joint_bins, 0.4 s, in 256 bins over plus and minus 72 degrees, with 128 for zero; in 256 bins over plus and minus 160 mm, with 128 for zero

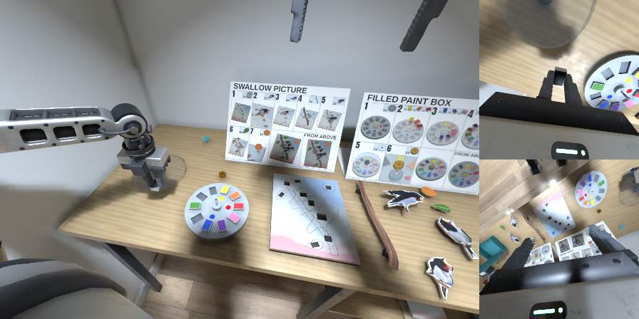R joints 147 -4 -121 60 -26 98 -129, 402 29 475, 0 0 -100, 0 100 0, 110. L joints 67 88 -82 115 -100 77 50, 338 414 94, 1 4 -100, 37 -93 -4, 21. Torso joints 430. Base. Head 25 42. Camera 116 35 510, 67 32 -67, 42 -91 0

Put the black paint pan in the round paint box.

128 128 128 128 128 128 128 255 137 93 124 119 123 142 175 0 127 128 128 128 128 128
